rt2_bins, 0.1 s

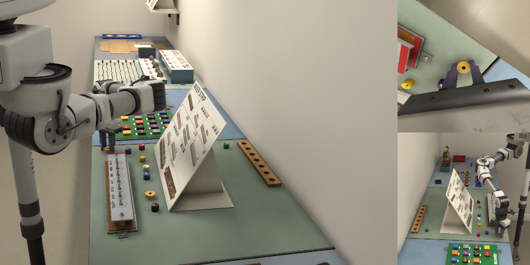R 209 613 13, 0 0 -100, -86 50 0, 29. Base. Camera 570 -756 670, -2 92 -39, 100 4 4

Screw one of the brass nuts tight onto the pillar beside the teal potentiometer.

0 128 128 140 128 128 129 254 128 128 128
